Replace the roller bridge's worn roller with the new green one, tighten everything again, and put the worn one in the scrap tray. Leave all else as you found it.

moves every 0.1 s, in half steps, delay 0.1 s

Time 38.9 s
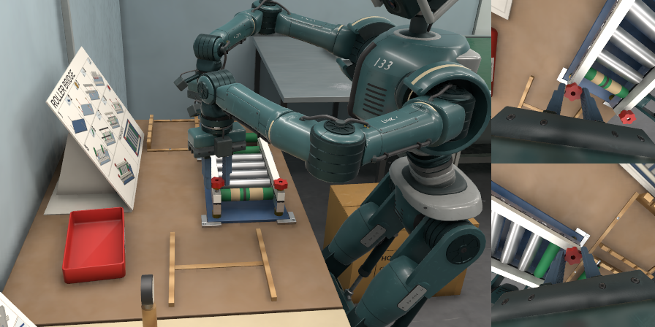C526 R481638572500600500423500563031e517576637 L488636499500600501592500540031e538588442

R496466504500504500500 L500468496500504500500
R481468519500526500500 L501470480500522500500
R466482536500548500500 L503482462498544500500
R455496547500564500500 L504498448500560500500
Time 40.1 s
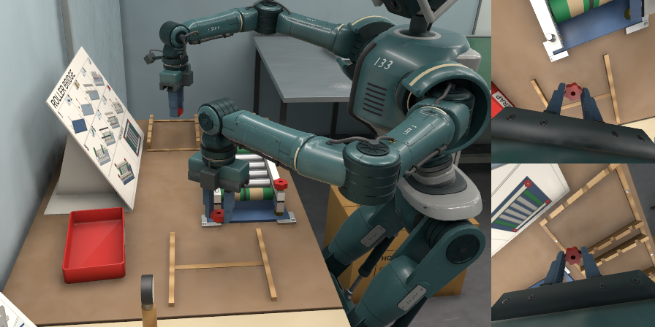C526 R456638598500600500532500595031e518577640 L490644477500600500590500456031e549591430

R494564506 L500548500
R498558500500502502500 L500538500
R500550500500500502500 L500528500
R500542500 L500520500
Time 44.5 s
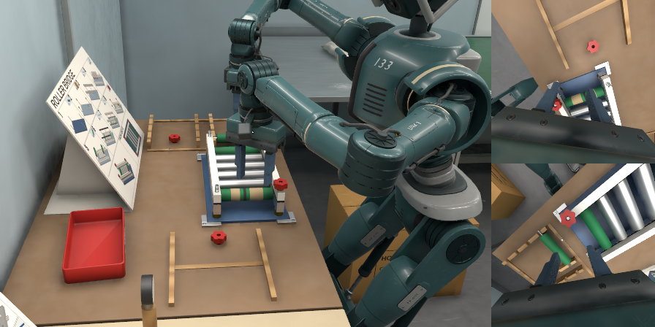C526 R503630580499600500462500408052e530559648 L508629491500600500417500555052e549587430

R549502480500566498500e503474490 L527500520500588500500e496500502
R535500485500548500500 L525500520502586500500e498502500
R523502490500532500500 L526502522502586500500
R512500495500516500500 L528502522500588500500
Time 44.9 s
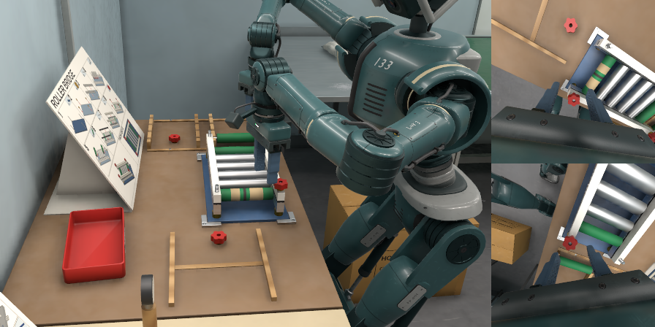C526 R514630576500600500423500436052e531554646 L514629496500600500469500595052e549587430

R504500500 L527502520500586500500
L523500518500578500500
L521500517500568500500
L515500513500550498500
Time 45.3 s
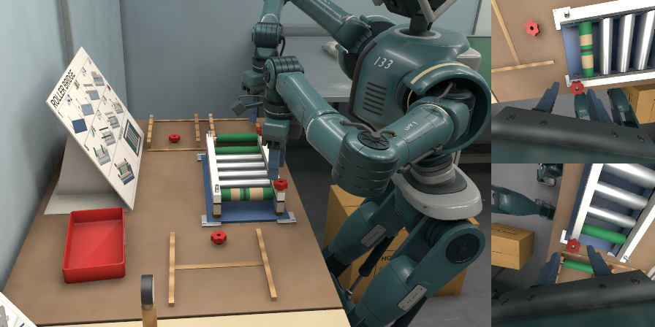C526 R515630576500600500418500442052e531553645 L520629501499600500532500595052e547588432

L511500509500534498500
L506500504500518500500
hold
hold
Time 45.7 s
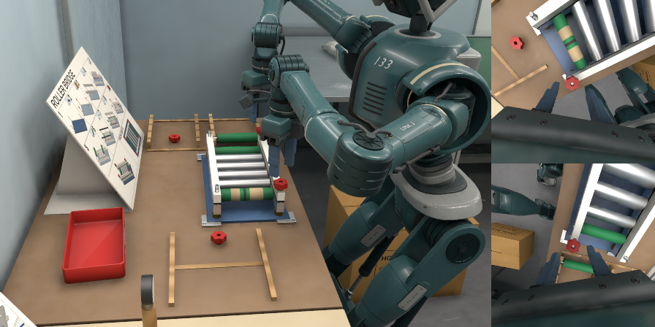C526 R515630576500600500419500442052e531553645 L522629503500600500557500582052e546589433

hold
hold
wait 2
R500516498500486500492 L500516500500500500492
R500530498500470500500 L500532500
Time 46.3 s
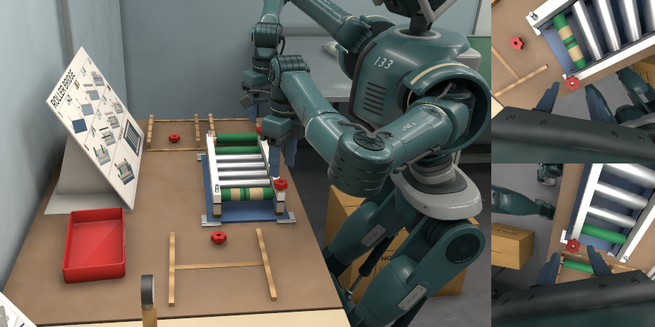C526 R515630575500600500419500441051e531553645 L522629503500600500557500582052e546589433

R500538498500462498500 L498538498500498500500
R500536500500464500500 L500534498
R500528500500472500500 L500528500
R500518500500480500500 L500518500e502502498
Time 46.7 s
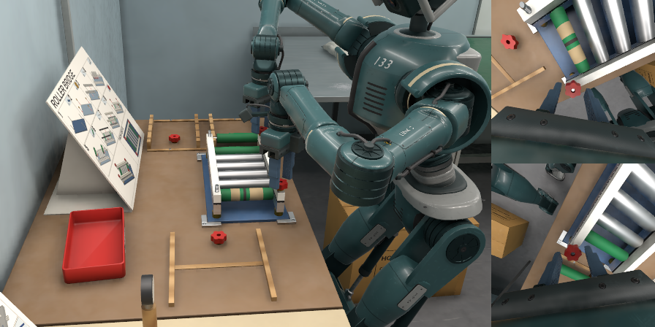C526 R515638575500600500438500422044e528558645 L522637502500600500556500583044e547592432

L500510500
R500502500
hold
hold
R500500500500478500480 L500500500500478500480
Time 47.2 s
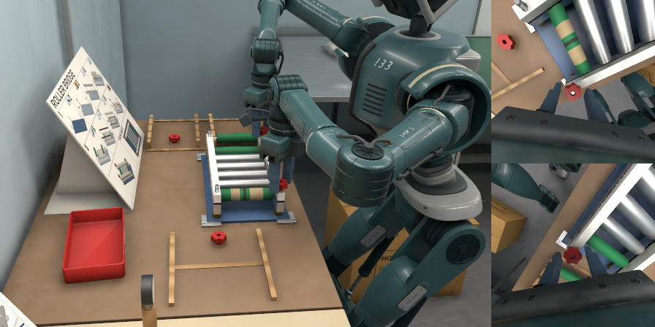C526 R515640575500600500443500418044e527559645 L522639502500600500556500583044e547593432

R500500500500452500500 L500500500500452500500
R500500500500430500500 L500500500500426500500
R500500500500416500500e498506502 L500500500500410500500
R500500500500408500500 L500498500500400500500
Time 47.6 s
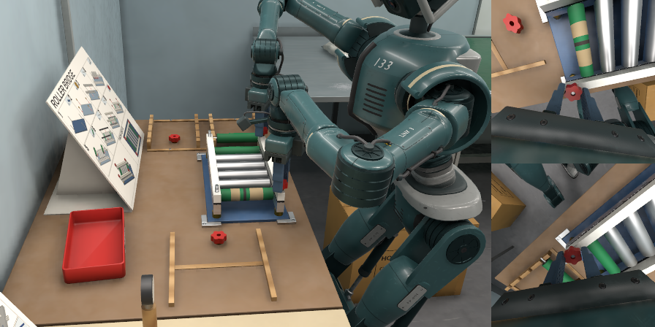C526 R515640575500600500472500404031e527561645 L522639502500600500526500597031e547593432

R500500500500406500500 L500498500500398500500
R500500500500406500500 L500498500500398500500
R500500500500406500490e498506500 L500498500500400498490e498492500
R500500500502406500500 L500498500500400498500
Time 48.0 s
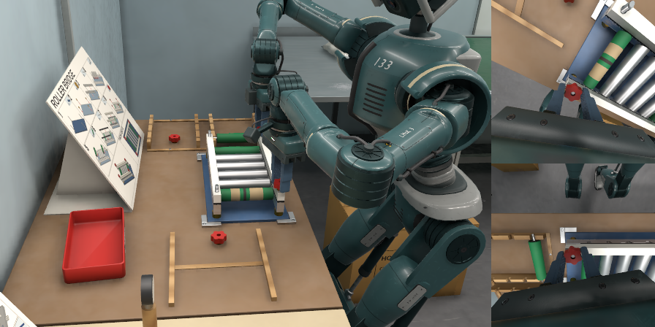C526 R515640575500600500541500409030e526564646 L522639502499600500452500588030e547593432

R500500500502408500500 L500500500500400500500
R500500502500406500500 L500500500498398500500
R500500502500406500506e500506502 L500500500498398498506
R500500502500406500500 L500498500500400498500
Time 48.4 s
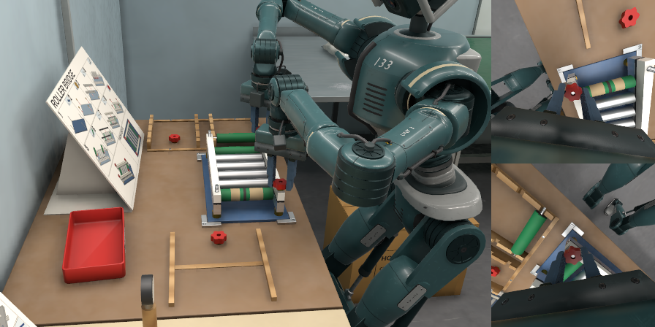C526 R515640575500600500591500458030e525566647 L522639502500600500405499530030e547592432

R498500502500406500500 L500498500500400498500
R498500502502408502500 L500498500498398498500e498492500
R498500502502406502500e500502502 L500500500498398500500
R498500502500406500500 L500500500500400500500
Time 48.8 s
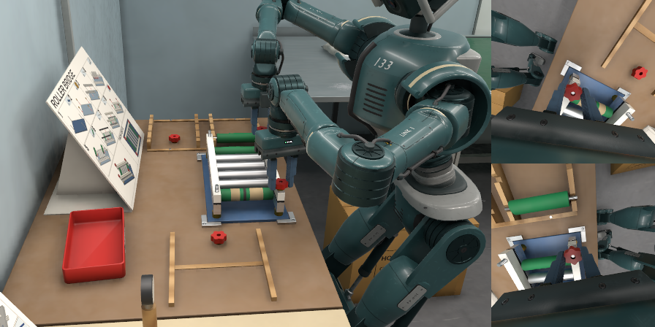C526 R515640575500600500596500527031e525568647 L522639502500600500411500455031e547592432

R498500502500406500500 L500500500500400500500
R498500502500406500500 L500500500500398500500
R498500500500408502500e500502502 L500500500500398500500
R498500500500406502500 L500500500498398498500
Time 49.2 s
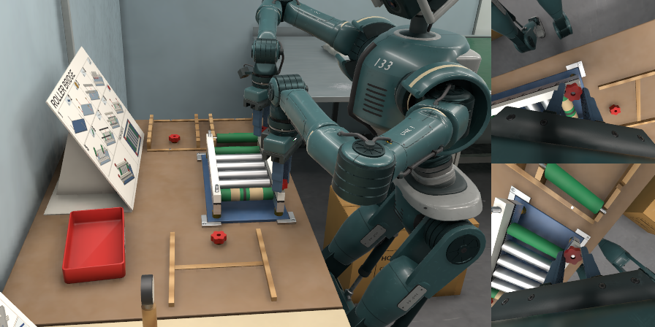C526 R516640575500600500555500584031e525570648 L522639502500600500467500406031e547592432

R498500500500406502500 L500500500498400498500
R498500500500408500500 L500500500500400500500
R498500500500406500500e500504500 L500500500500400500500e500492500
R498500500500406502500 L500500500498398500500
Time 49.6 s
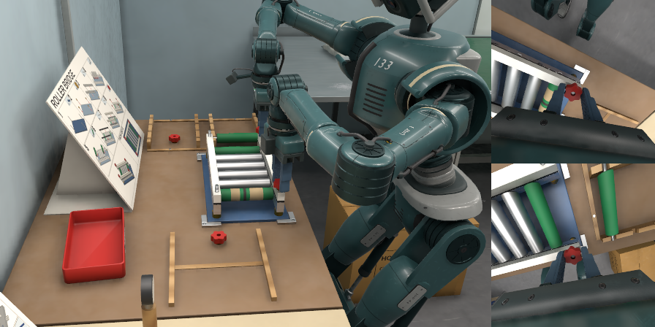C526 R516640575500600500487500599031e525571648 L522639502500600500542500409031e547592432

R498500500500406502500 L500500500498398500500
R498500500500406500500 L500500500500398500500
R498500500502414500500e498500498 L500500500500406498500
R498500500500446500500 L500500500500442498500
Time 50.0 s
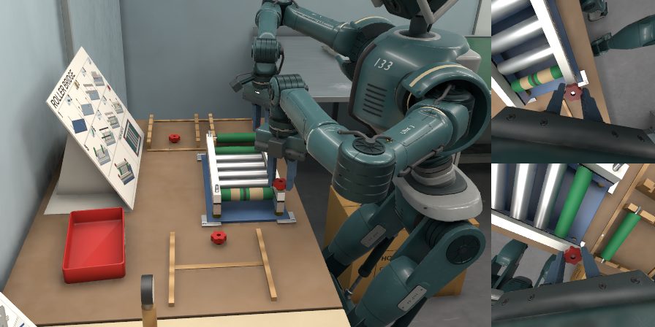C526 R515640575500600499425501566031e525573649 L522639503500600500593500464031e547591432

hold
R498500500500498502500
hold
hold
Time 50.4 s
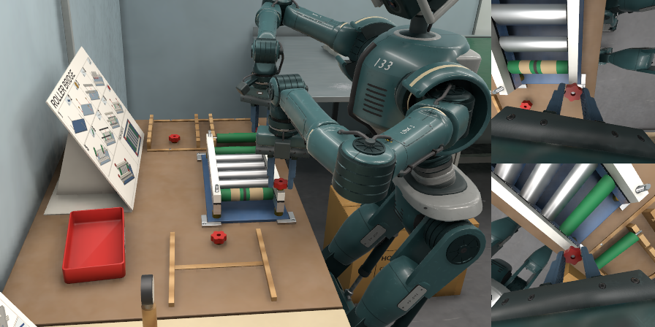C526 R515640575500600499411500546031e525573649 L522639503500600500599500489031e547591432

R498500498500522500510 L500500500500522500510
R498500498500548500508 L500500500500548500508
R500500500500576500500 L500500500500574500500
R502500500500598500500e502486498 L500500500500596500500e496496500
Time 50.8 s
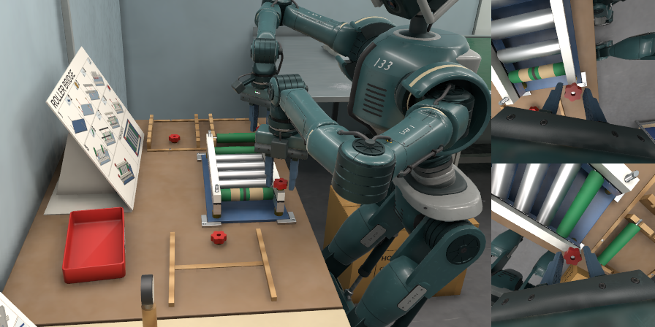C526 R515640575500600499426501567039e525573648 L522639503500600500593500464039e547591432

R500500500500606500500 L500500500500606500500
R500500500500606500500 L500500500500608500500
R500500500500606500500 L500500500500606500500
R500500500500606500500e500490496 L500500500500606500500
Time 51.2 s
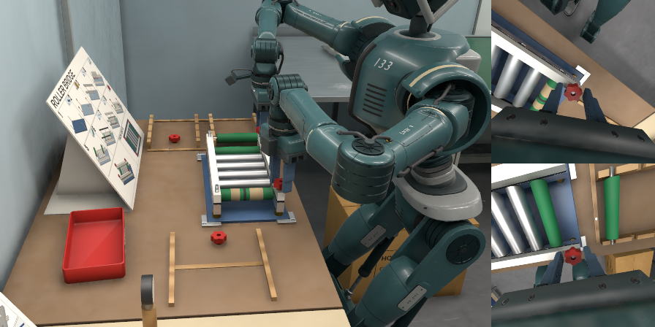C526 R515640575500600500496500600039e525571648 L522639503500600500540500408039e547591432

R502500500500608500500 L500500500500608500500
R500500500500608500500 L500500500502608500500
R500500500500606500500e502490498 L500500500502606500500
R500500500500608500500 L500500500500608500500e498496502
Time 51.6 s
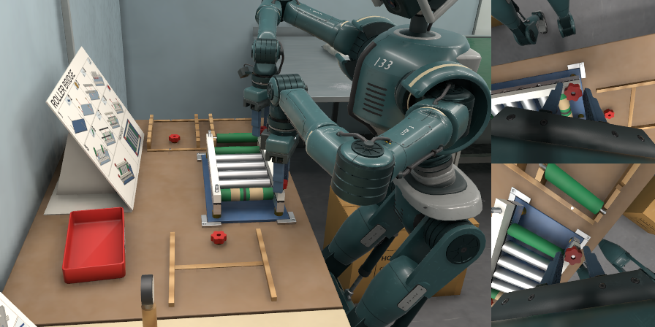C526 R515640575500600501570500571039e525569647 L522639502500600500461500408039e547592432

R500500500500608500500 L500500500500608500500
R500500500498608500500e502488498 L500498500502608500500
R500500500498608500500 L500498500502608500500
R500500500500608500500 L500500500500608500500
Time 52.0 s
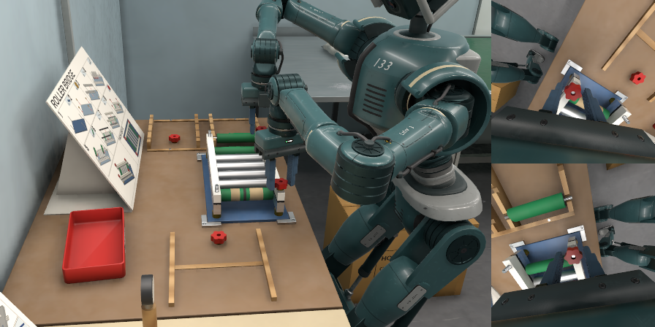C526 R515640575500600500600500498039e525567647 L522638502500600500406500466039e547591432

R500500500500608500500e502488494 L500502500500608500500
R500500500500608500500 L500500500502606500500
R500500500500606500500 L500500500502606500500
R500500500500606500500e504486496 L500500500500608500500
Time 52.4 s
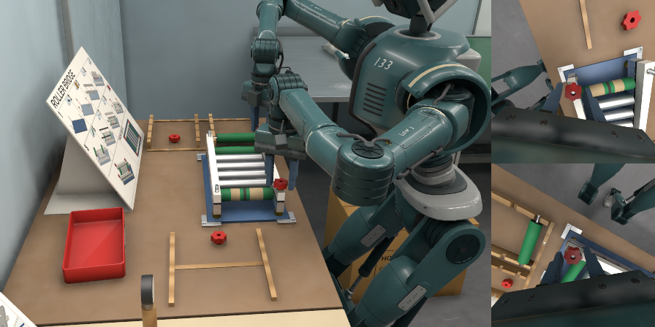C526 R515640575501600500566500425039e526564646 L522638502500600500411500545039e547592432

R500500500500608500500 L500500500500608502500
R500500500500608500500 L500500500500608502500e500496500
R500498500500606500500 L500500500500608500500
R500500500500608500500e502482494 L500500500500608500500
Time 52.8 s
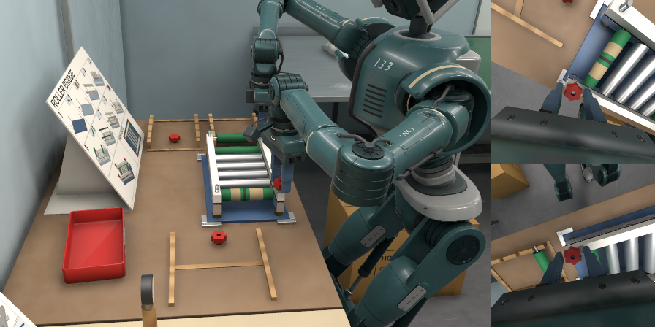C526 R515640575500600500491500400039e527562645 L522638502499600500472500596039e547593432

R500500500500608500500 L500500500500606500500
R500500500500606500500 L500500500500606500500
R500500500500606500500 L500500500500608500500
R500500500500596500489e505482492 L500500500500596500489
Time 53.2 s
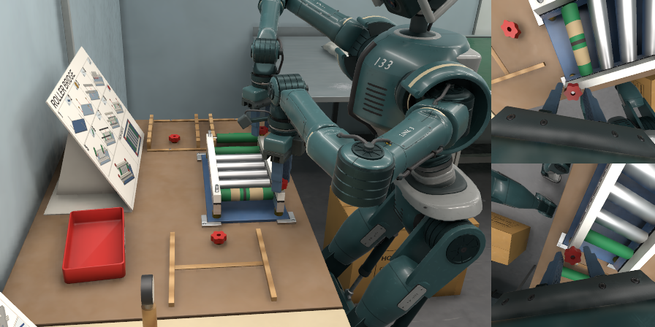C526 R515640575500600500421500438039e527559644 L522638503500600500551500586039e547593432

R500500500500540500500 L500500500500540500500
R500500500500476500500 L500500500500476500500
R500500498500430500500 L500500500500428500500
R500500498500402500500 L500500500500404500500e500494500
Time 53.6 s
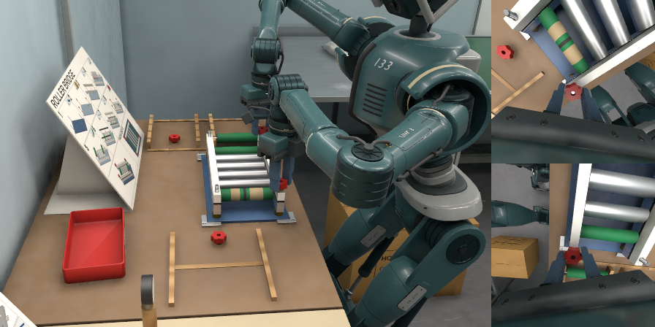C526 R515640575500600500414500449031e528557644 L522638502500600500562500579031e547593432

R500500500500392500496e496514506 L500500500500394500496
R500500500500392500500 L500500500500392500500
R500500500500392500500 L500500500500392500500
R500500500500392500500e498512504 L500500500500392498500
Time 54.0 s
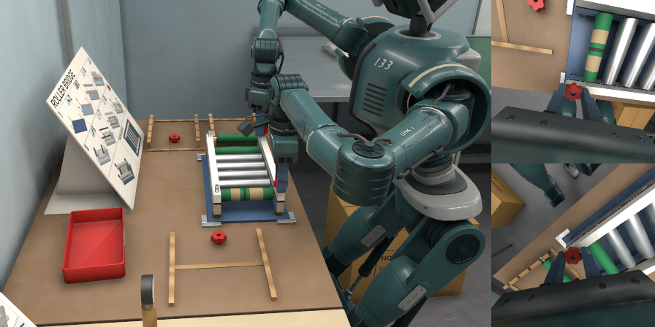C526 R515640575500600500477500403030e527560645 L522638502499600500486500599031e547592432

R500500500500392500500 L500500500500394498500
R500500500500392500500 L500500500498392500500
R500500500502392500500e496510502 L500500500498392500500
R500500500502392500500 L500500500500392500500
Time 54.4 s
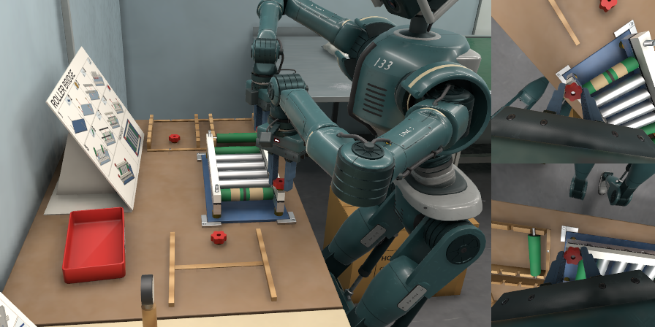C526 R515640575500600500556500417030e526564646 L522638502500600500418500558031e547592432

R500500500500392500500 L500500500500394500500
R500500500500392500500e498508502 L500500500500394500500e500494500
R500500500500392500500 L500500500500392500500
R500500500500392500500 L500500500500392498500
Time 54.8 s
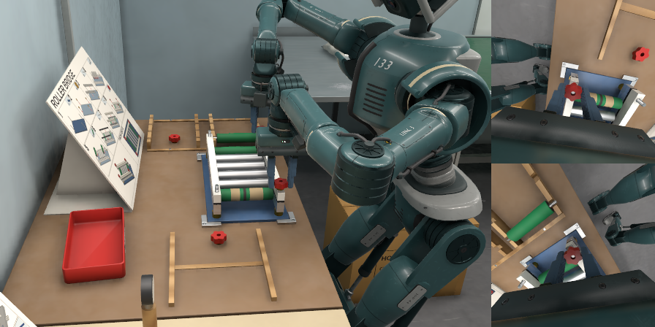C526 R515640575500600500599500484030e525566647 L522638502500600500402500481031e547592432

R500500500500392500500e500506502 L500500500500392498500
R500500500500392500500 L500500500500394500500
R500500500500392500500 L500500500500392500500
R500500500500392500500e498508502 L500500500500392500500e500492500
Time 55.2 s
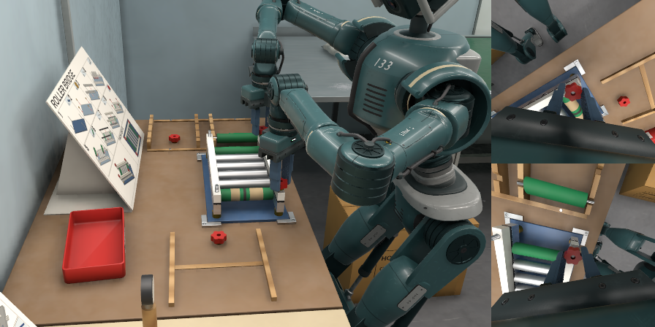C526 R515640575500600500579500562030e525568647 L522638502500600500447500415031e547592432

R500500500500392500500 L500500500500394500500
R500500500500392500500 L500500500500392500500
R500500500500392502500e500506500 L500500500500392498500
R500500500500390502500 L500500500500392498500
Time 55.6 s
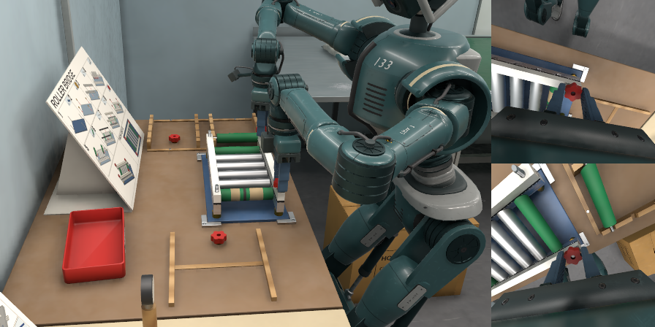C526 R515640575500600500509500600030e525570648 L522638502500600500526500403031e547591432

R500500500500390500500 L500500500498392500500
R500500500502392500500e498506500 L500500500498392500500e498492502
R500500500502392500500 L500500500500392498500
R500500500502400500500 L500500500500400498500
